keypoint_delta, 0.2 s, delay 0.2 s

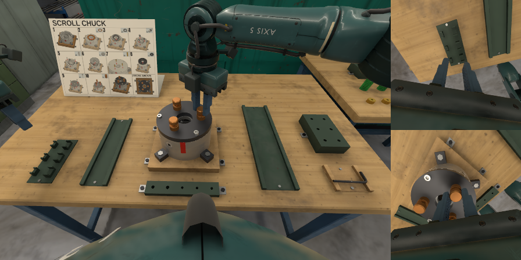R 16 309 370, 0 100 -1, 76 -1 -65, 24. L -433 304 312, 0 100 1, 86 1 -52, 29. Base. Head 2 47. Camera 1331, 0 73 68, 100 0 0

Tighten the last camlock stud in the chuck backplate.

R500500500537500504463500496 L500500500 B500500500
